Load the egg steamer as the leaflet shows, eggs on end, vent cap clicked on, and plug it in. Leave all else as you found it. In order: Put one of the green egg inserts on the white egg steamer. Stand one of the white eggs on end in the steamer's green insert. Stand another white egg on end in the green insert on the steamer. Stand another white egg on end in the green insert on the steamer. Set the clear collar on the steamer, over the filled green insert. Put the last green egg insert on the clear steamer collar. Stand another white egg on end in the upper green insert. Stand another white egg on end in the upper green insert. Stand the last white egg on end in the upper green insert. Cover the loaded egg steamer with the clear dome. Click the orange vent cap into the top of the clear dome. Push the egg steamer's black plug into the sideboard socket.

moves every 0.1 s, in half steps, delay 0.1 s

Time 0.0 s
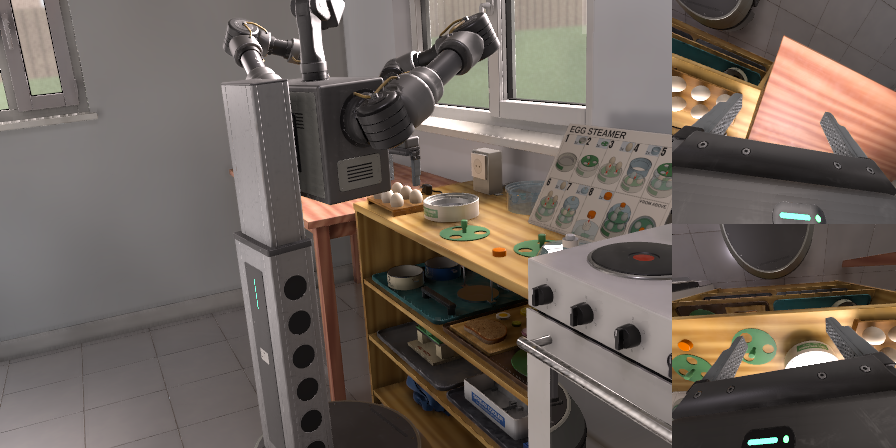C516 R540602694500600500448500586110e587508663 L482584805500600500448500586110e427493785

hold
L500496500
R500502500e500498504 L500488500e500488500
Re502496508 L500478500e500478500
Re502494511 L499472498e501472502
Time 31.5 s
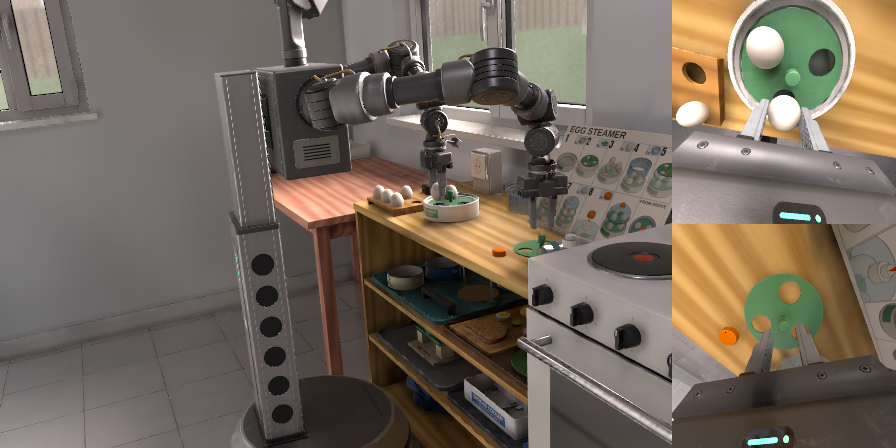C516 R620625636500600500600500502032e583527596 L568621725500600500537500407042e554522776

L500520500
L498508501
hold
hold
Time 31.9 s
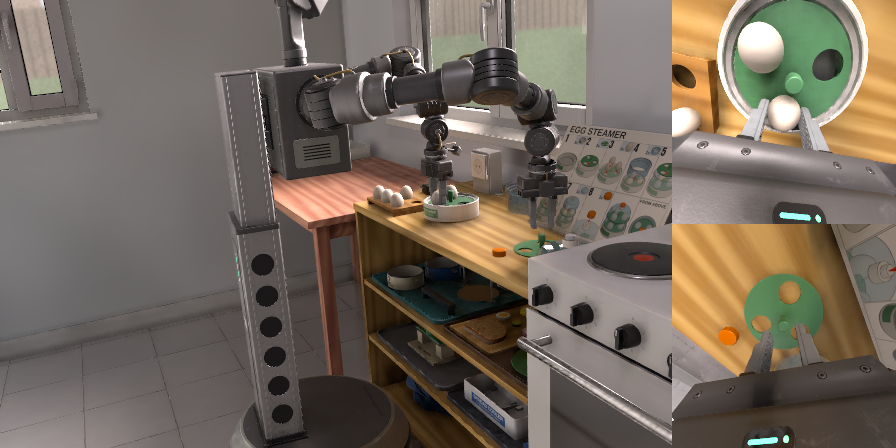C516 R620625636500600500600500502032e583527596 L568626725500600500537500407042e555526776

L500502500500500500513
hold
hold
hold
hold
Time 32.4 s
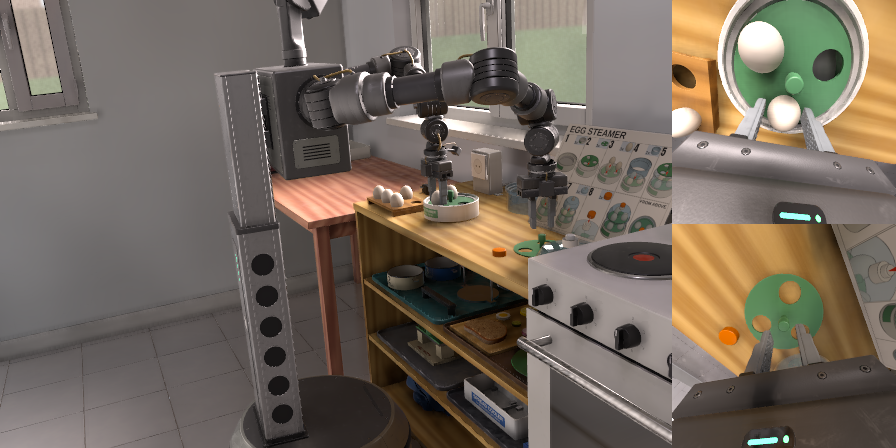C516 R620625636500600500600500502032e583527596 L568626725500600500537500407050e555526776

hold
L498490501
L500474500
L498454501
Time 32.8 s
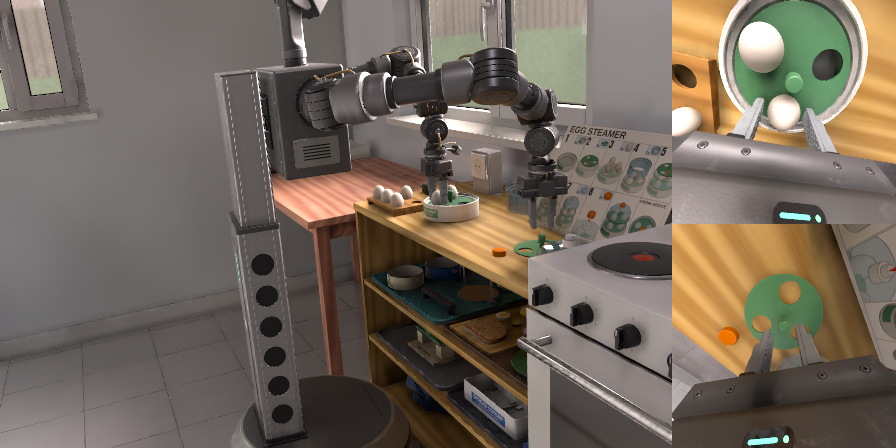C516 R620625636500600500600500502032e583527596 L568626725500600500537500407055e555526776

L494434506501502502500
L488426512500510500500
L479432519500524500500
L471452529501532502500e480450533
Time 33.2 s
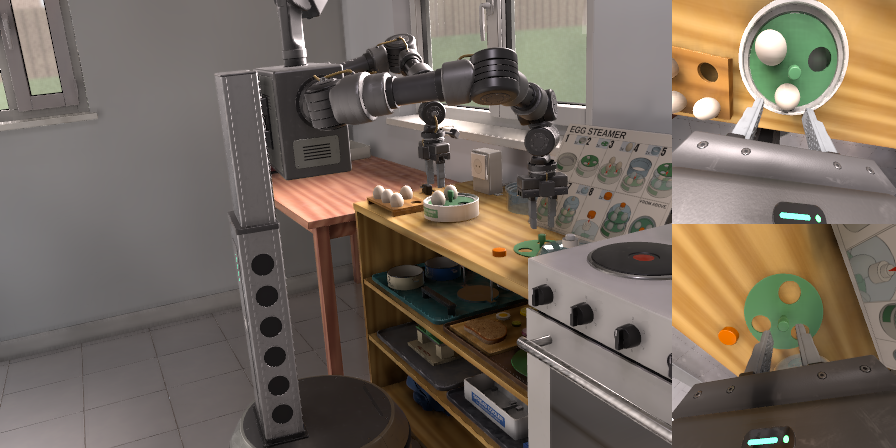C516 R620625636500600500600500502032e583527596 L567612726501600500532500405055e552517778

L463470536499536503500e479464540
L457488542498536501500e480480544
L455504545500536500500
L456516544500534500500
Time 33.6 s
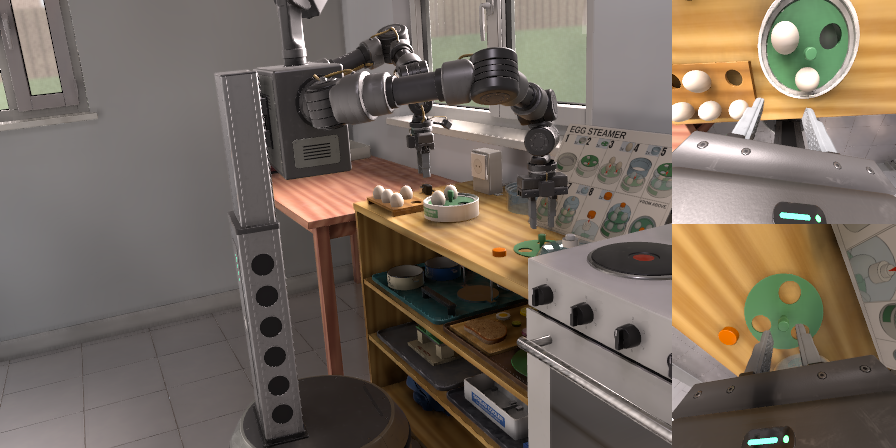C516 R620625636499600500600501502032e583527596 L559606734500600500506500400055e548509787

L455524543501536502500
L457526542501536502500
L459528541500534500500
L457528542500534500500
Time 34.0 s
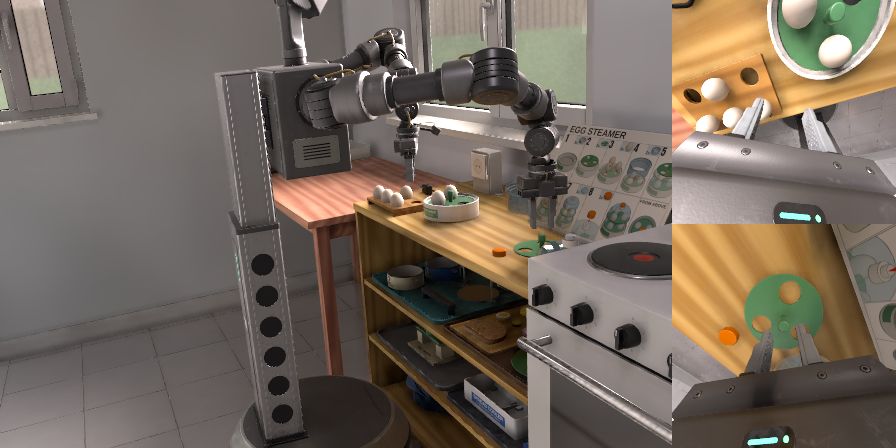C516 R620625636500600500600500502032e583527596 L549611743500600500480500402055e545511795

L457526542500536500500
L461524537500532500500
L469520530500526500500
L479514519500516500500
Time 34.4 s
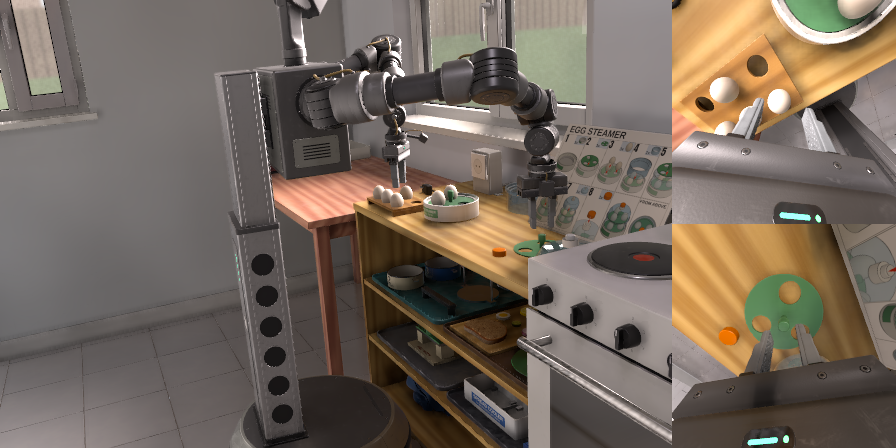C516 R620625636500600500600500502032e583527596 L542616751500600500459500409055e543516803

L490506511
L498500501500502500500
hold
hold
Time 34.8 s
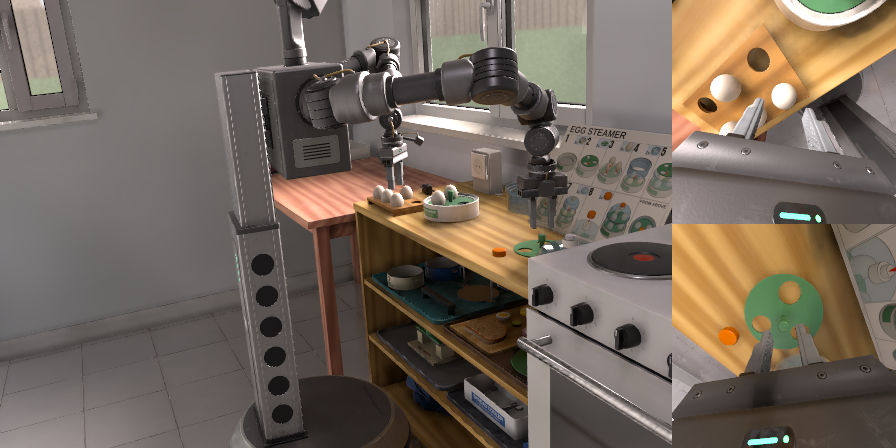C516 R620625636500600500600500502032e583527596 L539618754500600500452500412055e541518806

hold
L498514501
L498530501e508522493
L498550501
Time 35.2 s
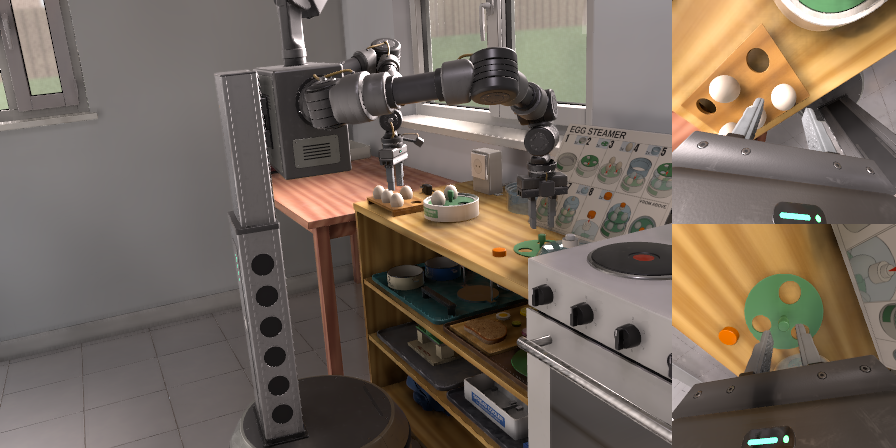C516 R620625636500600500600500502032e583527596 L539620754500600500452500412055e542519806

L500560500
L500550500
L498532501
L498514501500500500500
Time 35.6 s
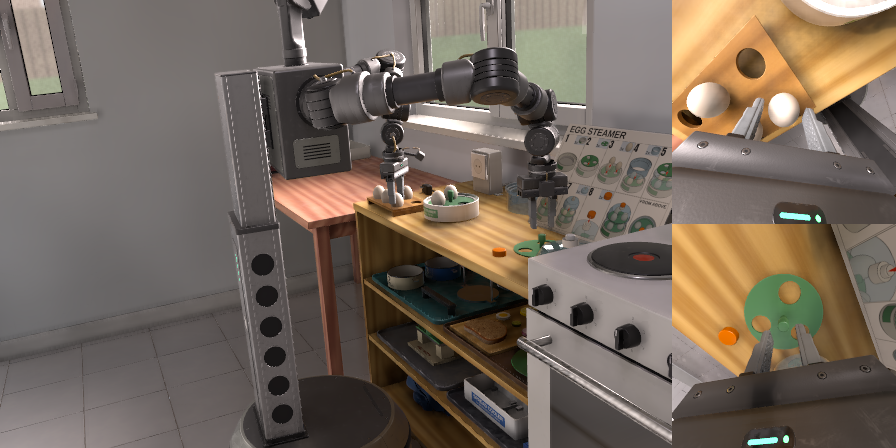C516 R620625636500600500600500502032e583527596 L539631754500600500452500412055e544528805

L500504500
hold
L500500500500500500486
hold
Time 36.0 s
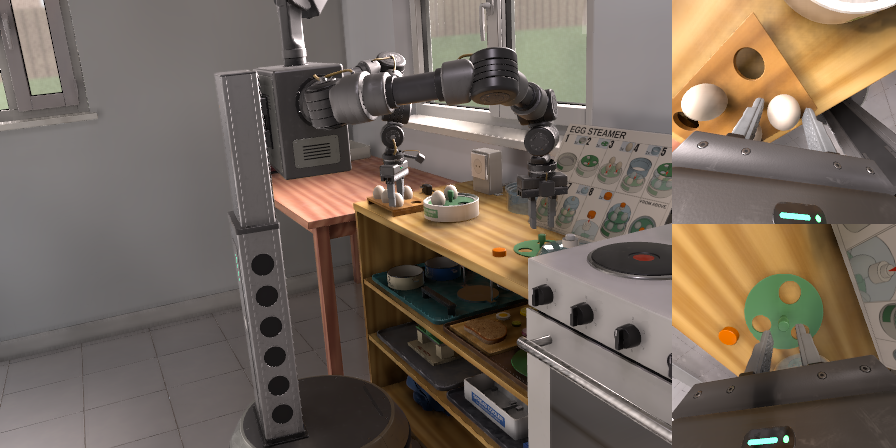C516 R620625636500600500600500502032e583527596 L539632754500600500452500412055e544530805

hold
L500500500500500500497
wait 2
L500496500
L503482498
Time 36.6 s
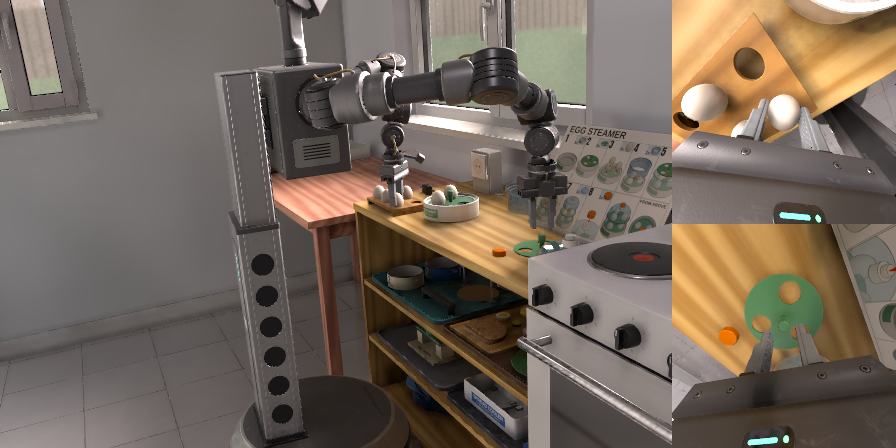C516 R620625636500600500600500502032e583527596 L539632754500600500452500412042e544530805

L511464491
L538450473500504500500
L565446457500508500500
L582452447500508500500e519452445
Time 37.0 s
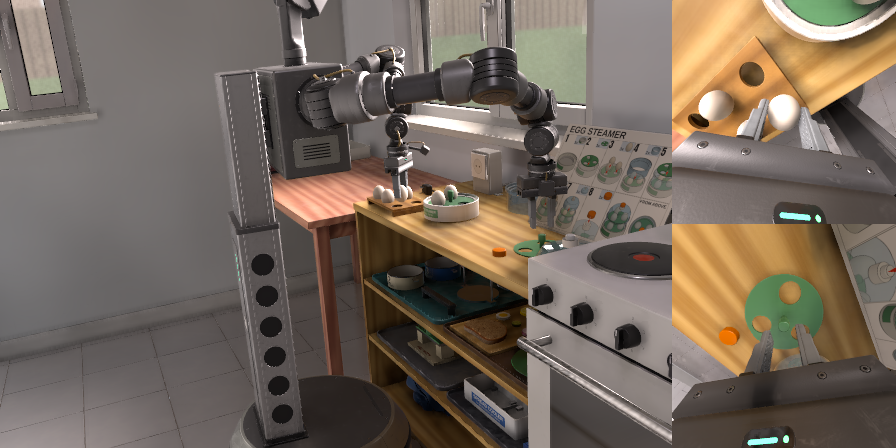C516 R620625636500600500600500502032e583527596 L544624750500600500450500413042e544524803

L588456444500508500500
L589458443500508500500
L588460441500508500500
L587462442500508500500
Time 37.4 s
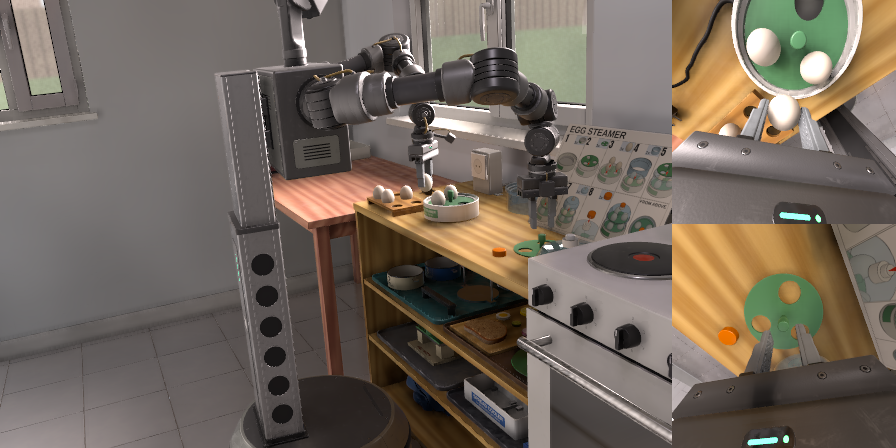C516 R620625636500600500600500502032e583527596 L563614738499600500445499416042e548516791

L588466441499508498500
L588490444501508497500
L581514448502508499500
L552534467500506500500
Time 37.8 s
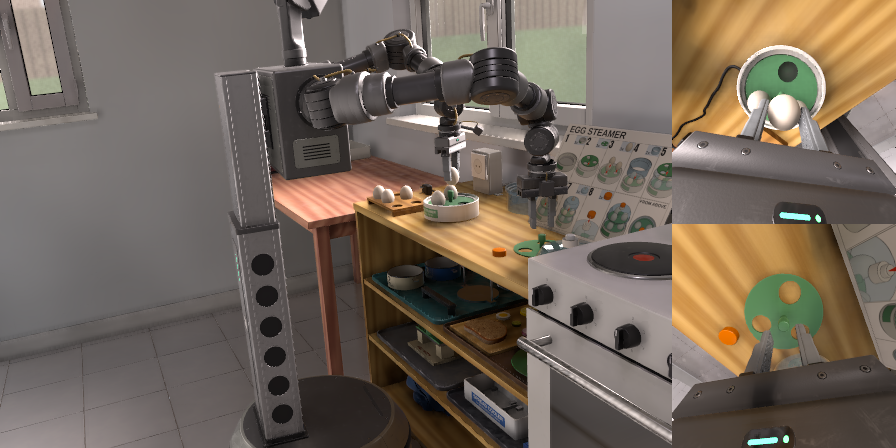C516 R620625636500600500600500502032e583527596 L582610725499600500440500420042e552513775

L524538486
L506528499
L499510503
hold
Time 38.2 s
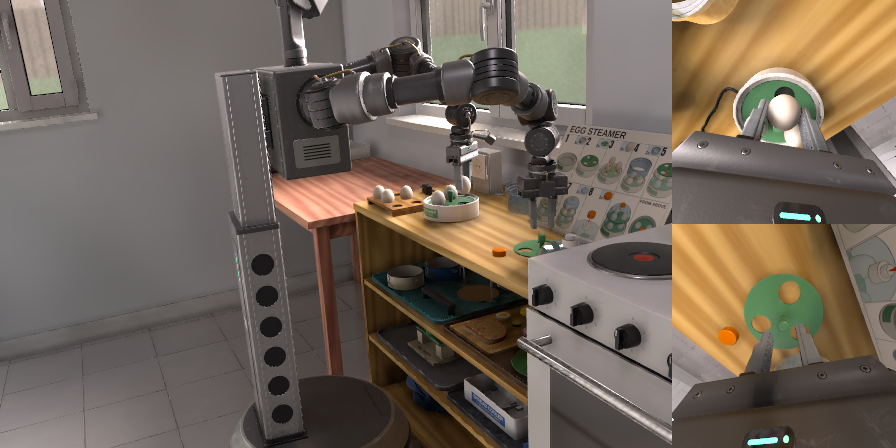C516 R620625636500600500600500502032e583527596 L587616722499600500439500421042e555519767

hold
L497514499
L497528499
L498538501
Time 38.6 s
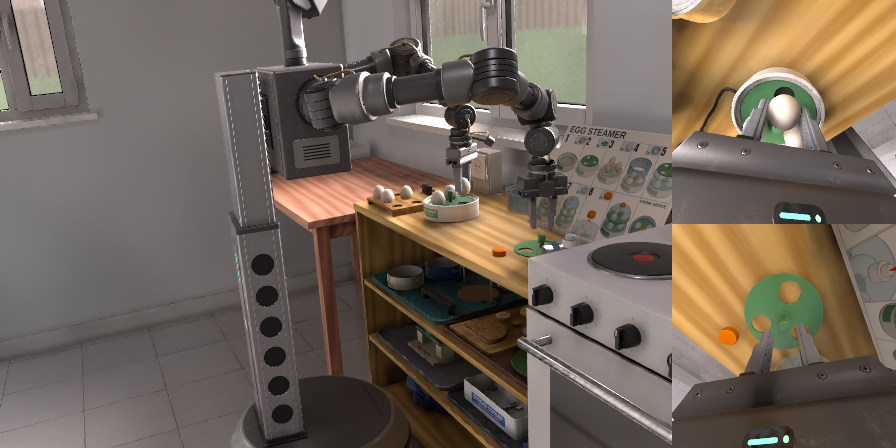C516 R620625636500600500600500502032e583527596 L587617722499600500439500421042e555520767

L498540501
L498532501
L500518500
L500508500
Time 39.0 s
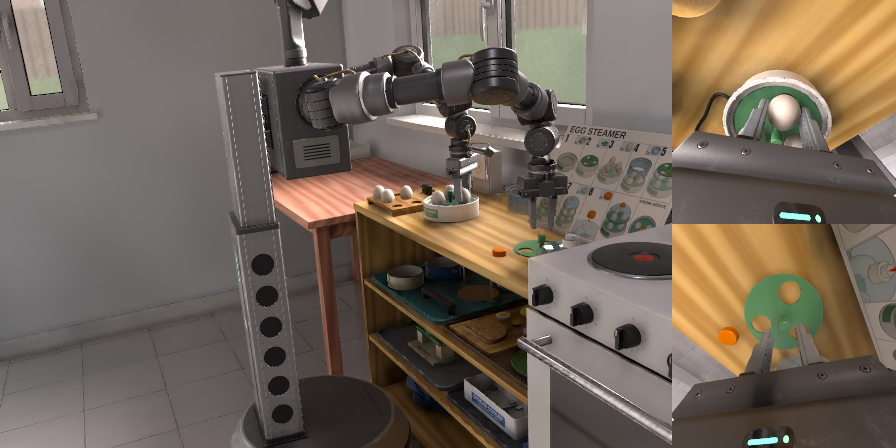C516 R620625636500600500600500502032e583527596 L586626722499600500439500421042e556526767

hold
hold
L498502501500500500513
hold
hold
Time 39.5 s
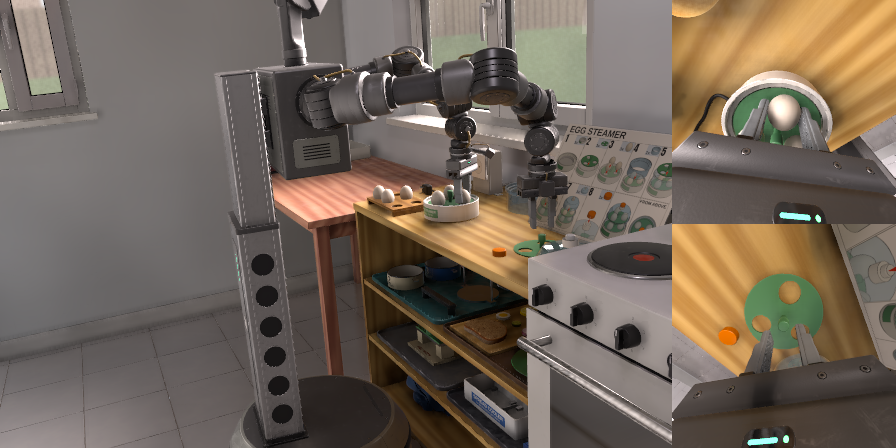C516 R620625636500600500600500502032e583527596 L586626722500600500439500421042e556527766

hold
L500496500
L500482500
L503464501500502500500
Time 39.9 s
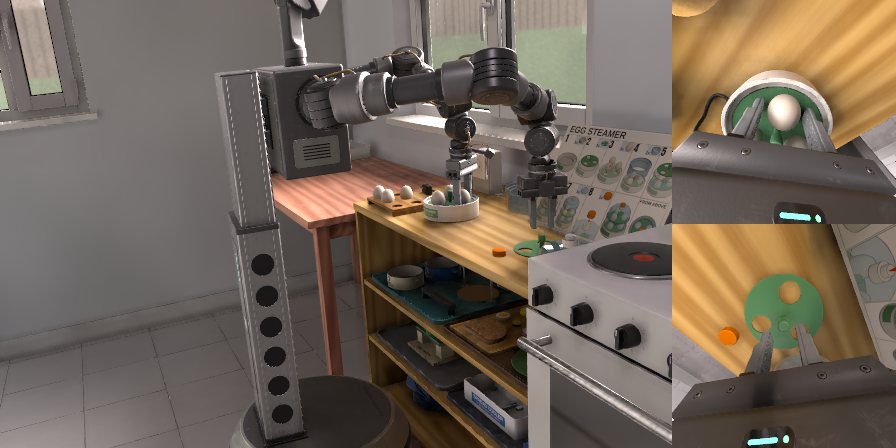C516 R620625636500600500600500502032e583527596 L586626722499600500439500421055e556527767

L512440500499508498500
L524422502495516496481e490442506
L544424504493524492500e489444504
L564438506492530491500e491458496
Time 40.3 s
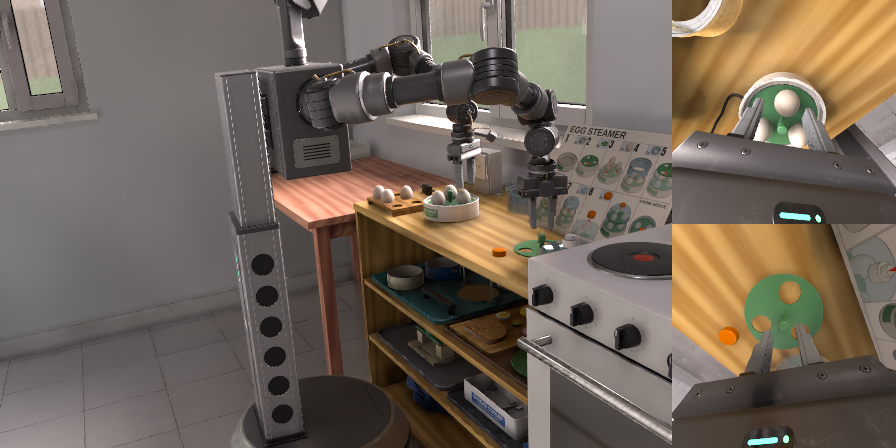C516 R620625636500600500600500502032e583527596 L590612722502600498432500426053e555518768

L581460508492532491500
L591480509492534491500
L594500510492534491500
L592514511493534488500
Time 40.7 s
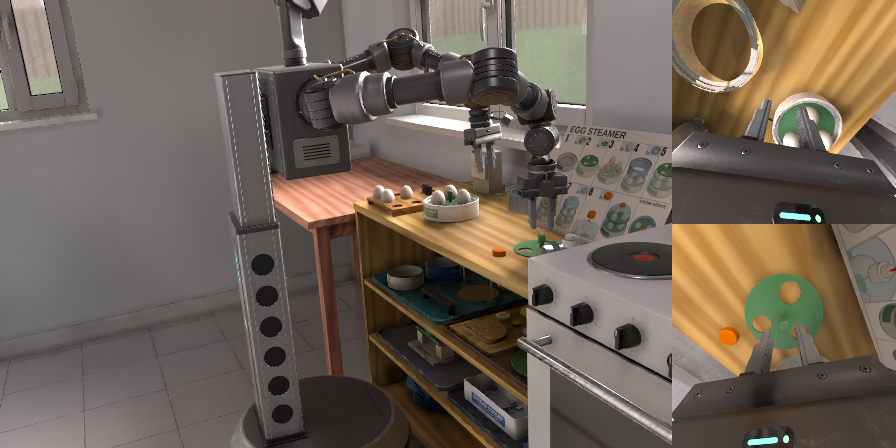C516 R620625636500600500600500502032e583527596 L608605724507599491417501445036e554513765

L584534509494534485500
L569550506495530487500
L541554503496524489500e508564486
L519544500498516492500e508548502
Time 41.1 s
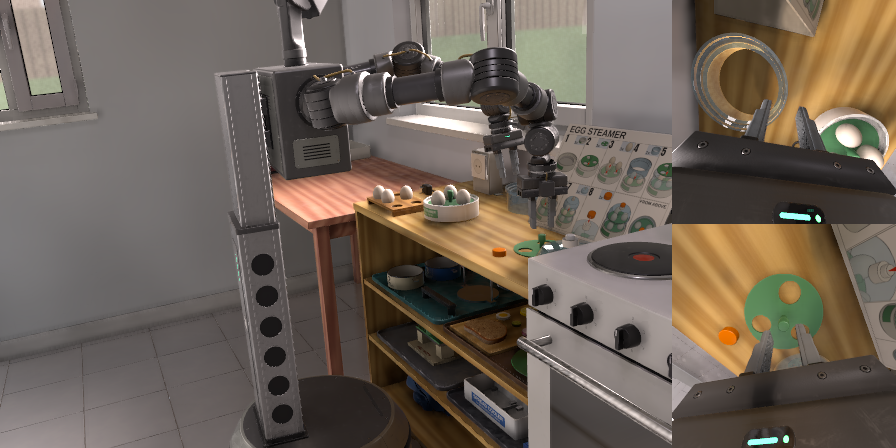C516 R620625636500600500600500502032e583527596 L624613726512598484406506466036e556523757

L503526501498508497500
hold
hold
L500500500
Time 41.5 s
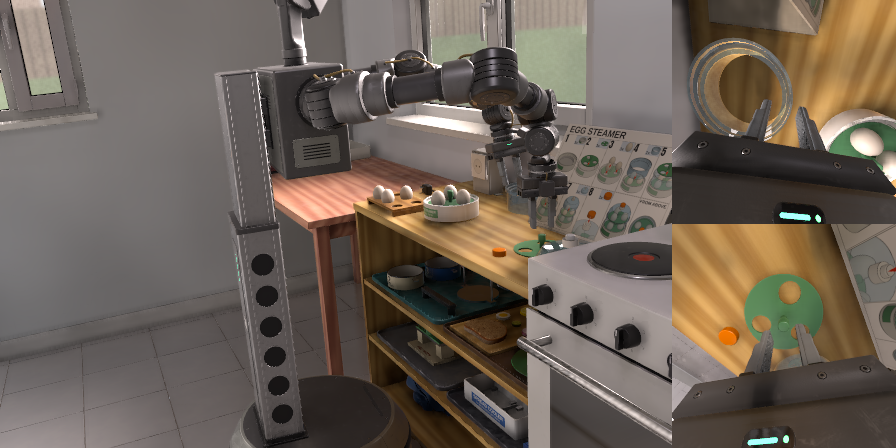C516 R620625636500600500600500502032e583527596 L625617726513598482405508471036e557530757

hold
L500502500
R500510500 L498510501
R498522501 L497524499
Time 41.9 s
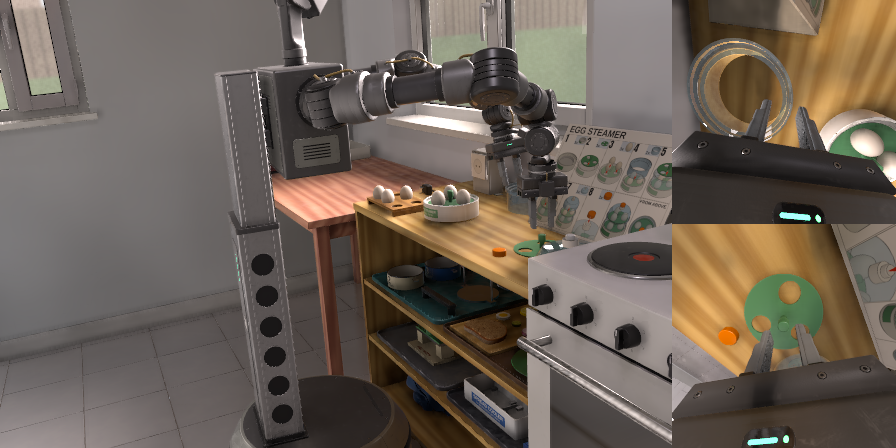C516 R620625636500600500600500502032e583527596 L625618726514597482405508471036e557530757

R498536501 L500546500
R500544500 L502562499e502554487
R502538499 L499566498e499558487
R500526500 L499558498501500497500e498550489
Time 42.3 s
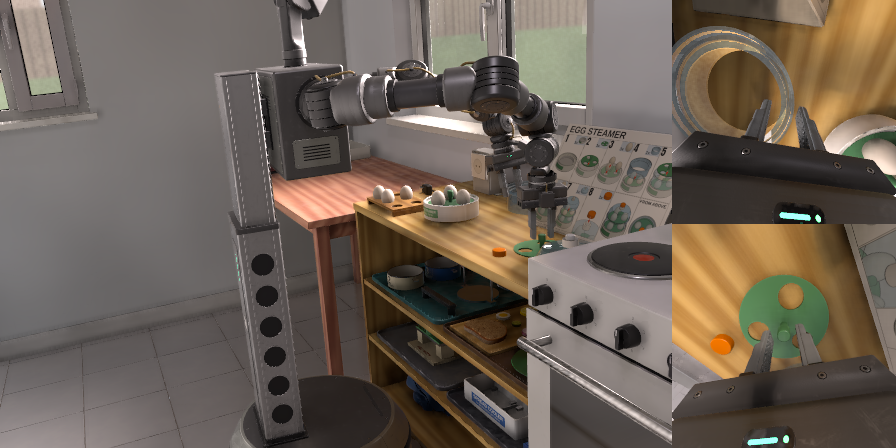C516 R620633636499600500600501502032e584532597 L625628725513598482405508471036e557537756

R500510500 L500540500501500497500
R497504499 L498528501
L500512500
hold
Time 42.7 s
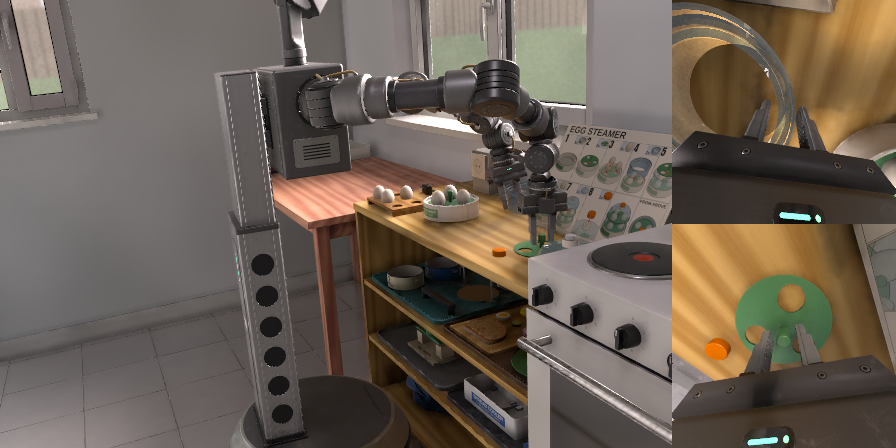C516 R620635636499600500600501502032e584534598 L625636725514597483405509471036e556545753

L500500500
R500500500499500498482 L498500501500500500478
hold
R498500501500500500500 L500498500
hold
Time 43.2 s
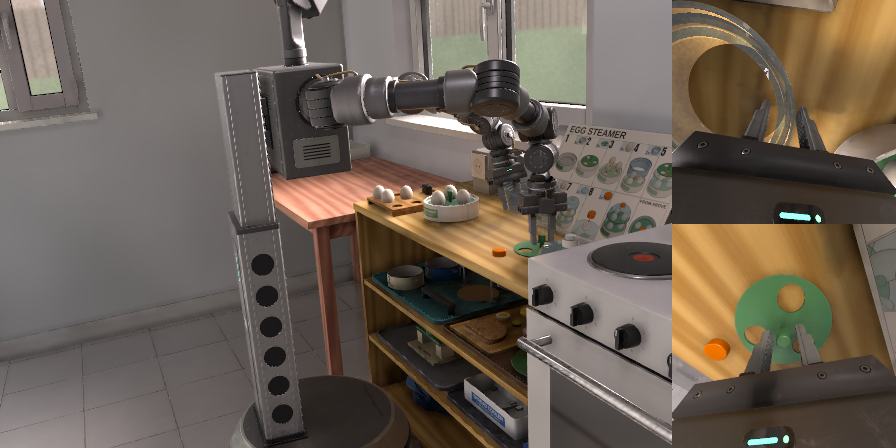C516 R620635636500600500600500502029e584534598 L625636725514597483405509471030e556546753

hold
R500500500500500500496
L500496500500500500495
L497480499
L495462499500498500500
